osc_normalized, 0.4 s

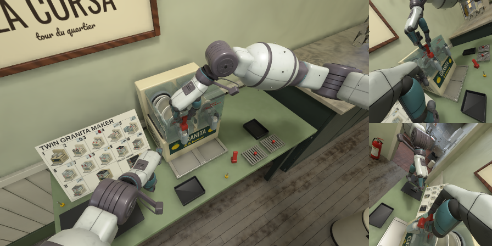R 602 82 361, 17 -1 -99, 12 99 1, 7, tips 22 37 153, 24 73 154, 9 56 79. L 509 252 255, 18 -17 -97, -74 63 -25, 28, tips 24 -24 133, 25 -92 135, 8 -54 92. Base. Camera 189 301 869, 58 -31 -75, -50 -87 -2

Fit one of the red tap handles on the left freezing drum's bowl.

[0.005, 0.005, -0.038, -0.030, 0.017, 0.028, 1.00, 0.000, 0.000, 0.000, 0.000, 0.000, 0.000, 0.000, 0.000, 0.000, 0.000, 0.000, 0.000, 0.000, 0.000, 0.000, 0.52, 0.000, 0.000, 0.000, 0.000, 0.000, 0.000, 0.000, 0.000, 0.000, 0.000, 0.000, 0.000]
